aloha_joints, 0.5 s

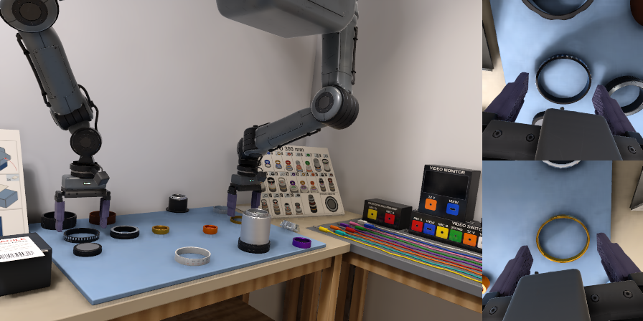R joints -20 -10 -2 92 31 -69 -30, 281 -208 47, 0 0 -100, -2 -100 0, 94. L joints 38 47 -91 83 -43 -28 108, 329 300 48, 0 0 -100, -11 -99 0, 94. Torso joints 760. Base. Camera -604 655 334, 73 -68 -10, -68 -73 9
[0.661, 0.826, -1.584, 1.456, -0.755, -0.484, 1.884, 1.00, -0.344, -0.179, -0.035, 1.601, 0.538, -1.208, -0.519, 1.00, 0.760, 0.000, 0.000, 0.000]

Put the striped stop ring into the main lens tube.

[0.640, 0.778, -1.591, 1.370, -0.715, -0.462, 1.844, 1.00, -0.343, -0.179, -0.035, 1.601, 0.538, -1.208, -0.519, 1.00, 0.760, 0.000, 0.000, 0.000]
